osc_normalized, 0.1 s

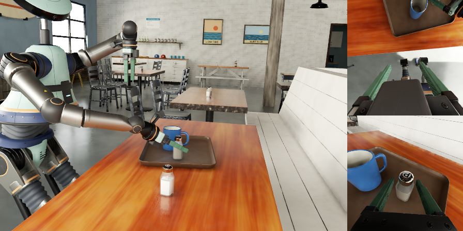R 683 -89 48, 67 56 -49, 64 -77 0, 62. L 397 105 300, 0 0 -100, 0 -100 0, 80. Camera 882 -1326 439, -18 96 -20, 98 19 3

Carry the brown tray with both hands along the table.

[0.000, 0.000, 0.000, 0.000, 0.000, 0.000, -0.60, 0.000, 0.000, 0.000, 0.000, 0.000, 0.000, -1.00]
